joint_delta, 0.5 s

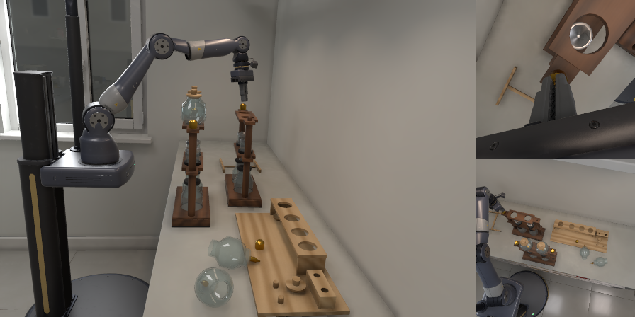R joints -17 45 36 -9 93 -124, 640 139 1210, 13 -12 -98, -65 -76 0, 4. Torso joints 574. Base. Camera 445 -1434 1399, 11 95 -28, 99 -10 5

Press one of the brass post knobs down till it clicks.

R500500518501482502503 B500500500
